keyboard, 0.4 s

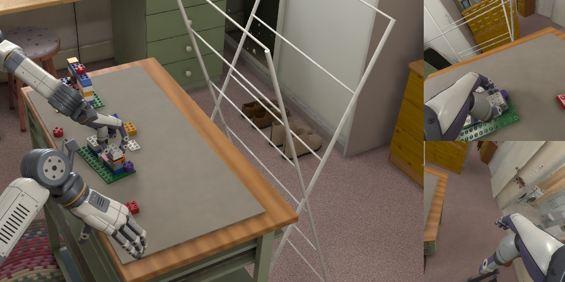R -166 919 857, 0 100 0, 100 0 -9, 96, tips 15 -12 123, 21 106 124, 4 106 125, -13 107 122, -28 104 102. L -238 1124 1404, 16 97 -20, -77 -1 -64, 27, tips 15 -25 124, 23 -67 126, 6 -67 125, -10 -43 57, -22 -42 51. Base. Camera 1214, 2 61 79, 100 -4 0

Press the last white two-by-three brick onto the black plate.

L> r6 z17 thumb 1 10 0 index 0 -10 0 middle 0 -10 0 ring 0 1 4 little 1 3 3
